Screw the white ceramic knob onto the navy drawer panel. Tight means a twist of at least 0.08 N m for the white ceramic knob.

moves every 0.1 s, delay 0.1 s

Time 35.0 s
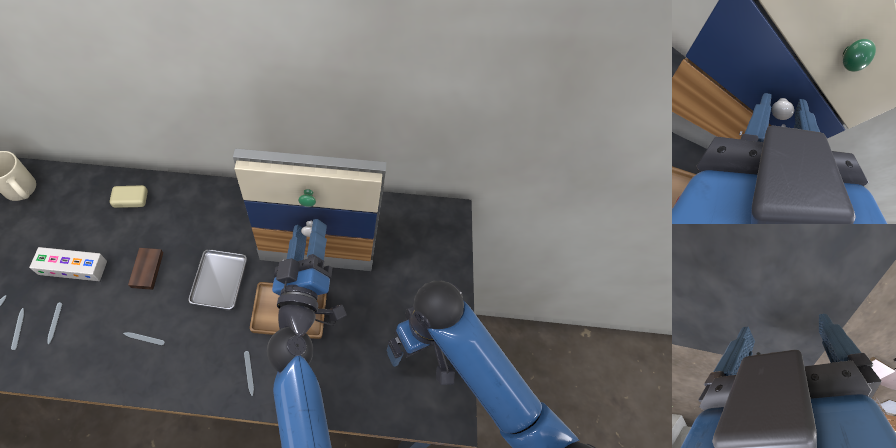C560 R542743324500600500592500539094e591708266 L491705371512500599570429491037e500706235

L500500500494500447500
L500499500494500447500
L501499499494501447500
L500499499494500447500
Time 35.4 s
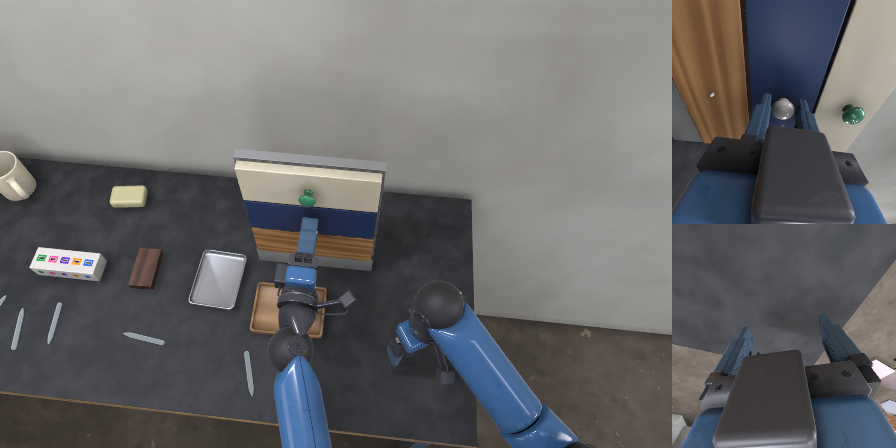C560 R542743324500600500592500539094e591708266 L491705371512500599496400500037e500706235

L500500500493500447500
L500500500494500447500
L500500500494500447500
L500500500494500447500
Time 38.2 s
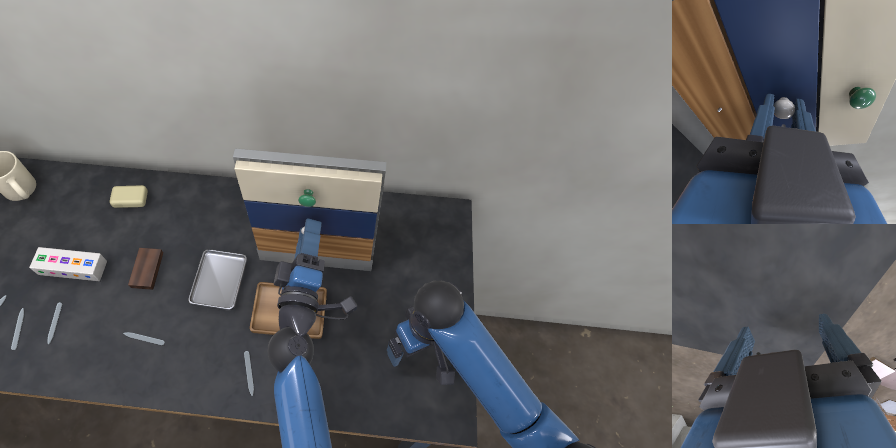C560 R542743324500600500592500539094e591708266 L491705371512500599532405496029e500706235

L500498500507500553500
L500498500507500553500
L500498500507500553500
L500498499507501554500
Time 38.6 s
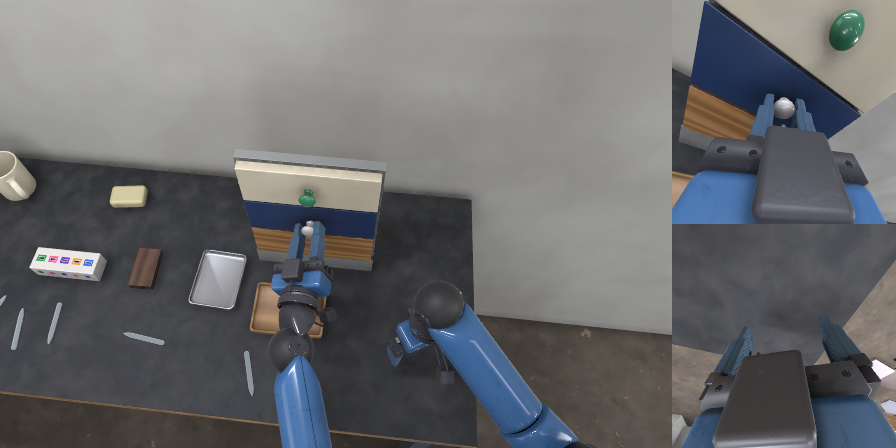C560 R542743324500600500592500539094e591708266 L491705371511500599595470489029e500706235

L500498499507501554500
L500498499507500554500
L500498499507500554500
L501498499506500553500
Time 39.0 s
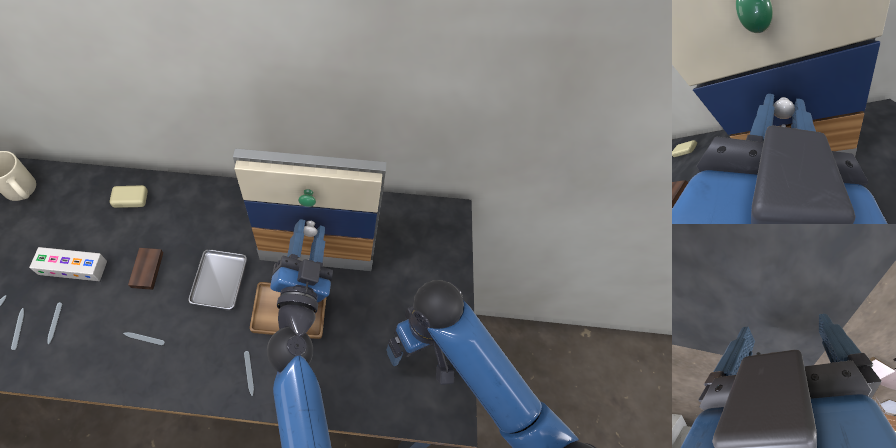C560 R542743325500600500592500539094e591708266 L491705372512500599586551490029e500706235

L501498499507500553500
L501498499507500554500
L501498499507500554500
L501498499506500550500
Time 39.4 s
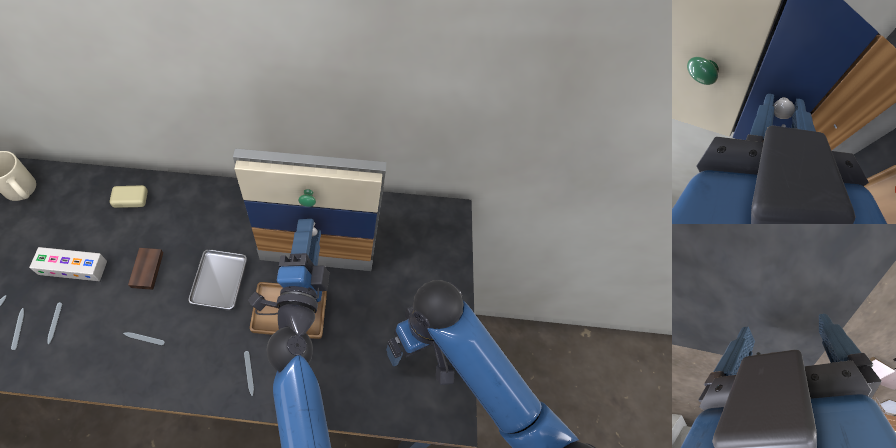C560 R541743325500600500592500539094e591708266 L491705372512500599520598497029e500706235

L501498499504500530500
L501499499502500510500
hold
hold
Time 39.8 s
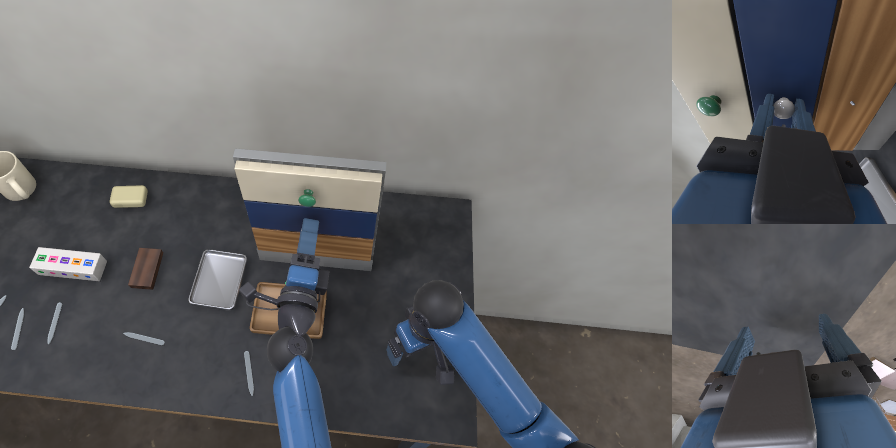C560 R542743325500600500592500539094e591708266 L491705372512500599483599502029e500706235

L501499499500500498515
L501499500500500493508
L501499500498500475500
L501499500495500456500
L500499500494500448500
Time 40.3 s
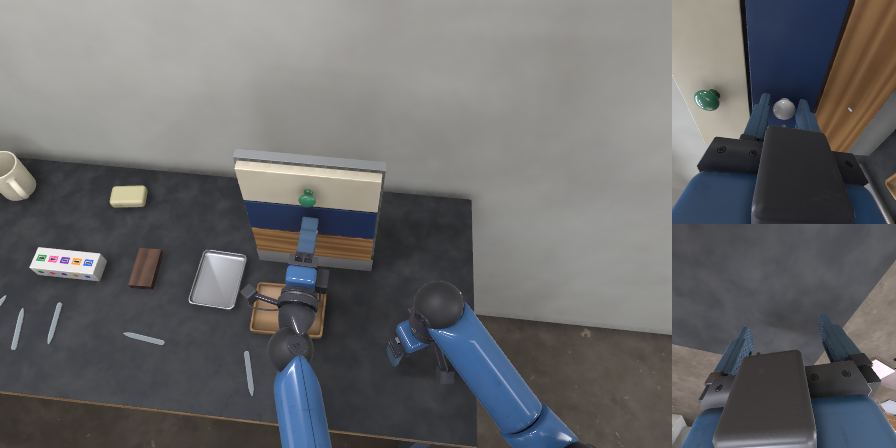C560 R542743324500600500592500539094e591708266 L491705372512500599501600500044e500706235

L500500500494500447500
L500500499494500447500
L500500499494501448500
L500500500494501448500
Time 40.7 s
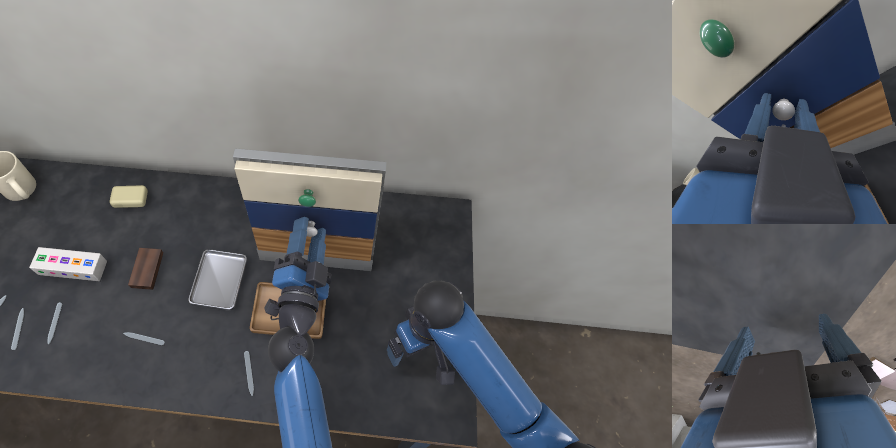C560 R542743324500600500592500539094e591708266 L491705372512500599573568492037e500706235

L500500500493500447500
L500499500493500447500
L500499500494500447500
L500499500494500447500
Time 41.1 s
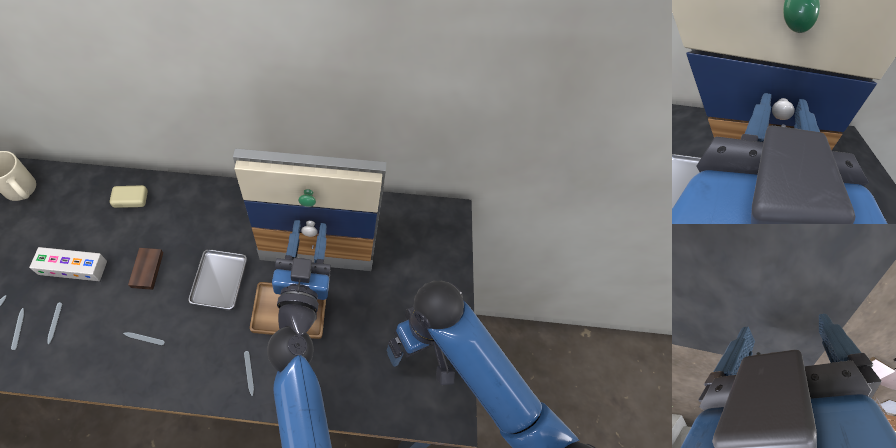C560 R542743324500600500592500539094e591708266 L491705372512500599599493488037e500706235

L500500500494500447500
L500500500494500447500
L500500499494500447500
L500499499494500447500
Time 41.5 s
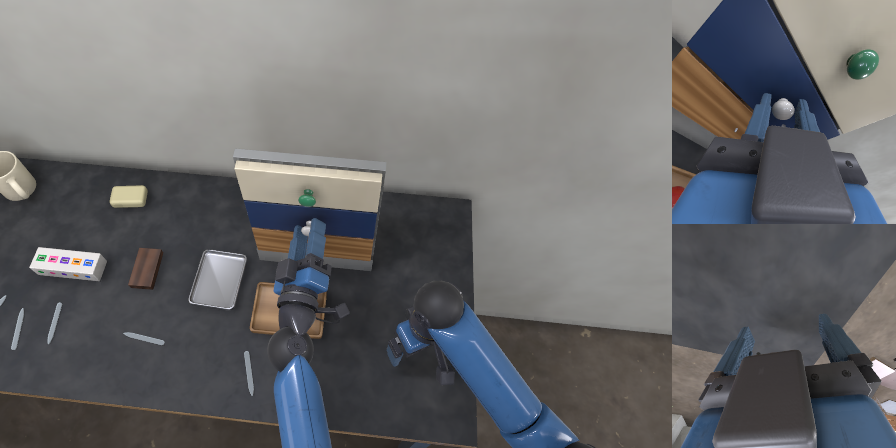C560 R542743324500600500592500539094e591708266 L491705372512500599562422492037e500706235

L500499500494501447500
L501500500494501448500
L500500500493500448500
L500499500493500447500
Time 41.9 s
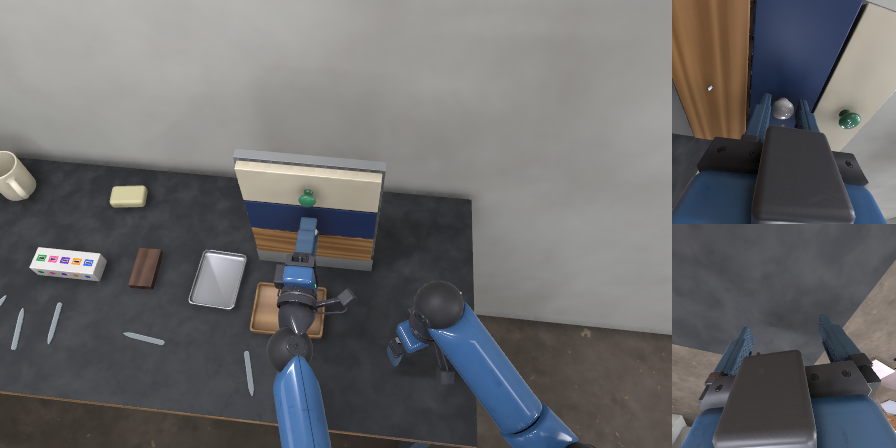C560 R542743324500600500592500539094e591708266 L491705372512499599486401501037e500706235

L500499500494500447500
L500500500494500447500
L500500500494500447500
L500499500494500447500
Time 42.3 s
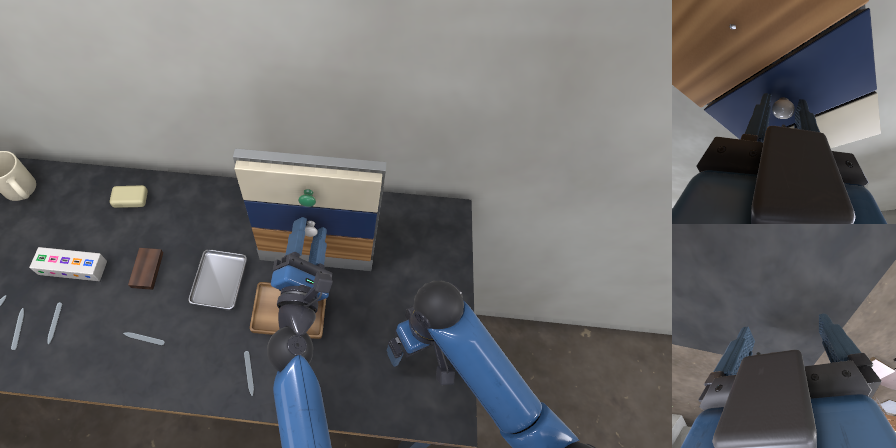C560 R542743324500600500592500539094e591708266 L491705372512500599418443510037e500706235

L500499499494500447500
L500500499493500447500
L500500500493500447500
L500499500494500447500
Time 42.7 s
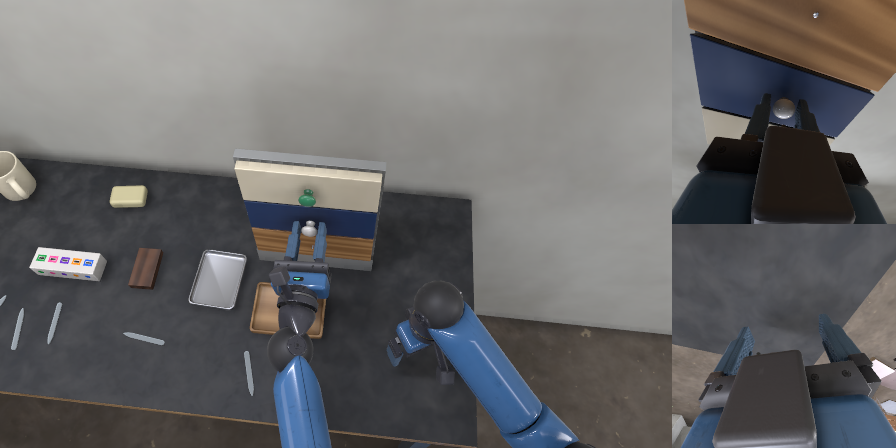C560 R542743324500600500592500539094e591708266 L491705371512500599403522512037e500706235

L500500500494500451489
L500500500496500468500
L500499500499500491500
L500500500503500520500
